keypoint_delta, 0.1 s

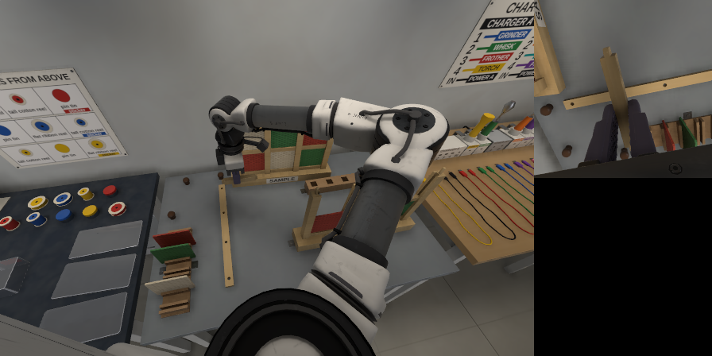R -94 497 449, -1 100 1, 20 1 -98, 13. Base. Head 14 48. Camera 1454, 0 74 67, 100 0 0

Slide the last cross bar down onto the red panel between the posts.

R550472486503500486497500511 B500500500
